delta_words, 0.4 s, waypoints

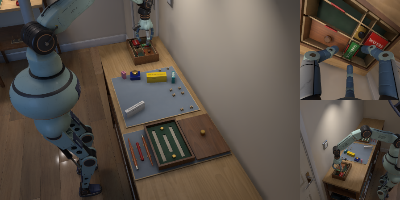R -53 871 1521, -1 100 1, -25 -1 97, 62, tips 0 -40 147, 34 19 147, -34 19 147. Base. Camera 952, -2 67 74, 100 3 0

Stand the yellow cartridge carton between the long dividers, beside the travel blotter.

R right 29 up 7 near 157 tipnear 1 cw 6 open 8t500496500i504502500m497502500
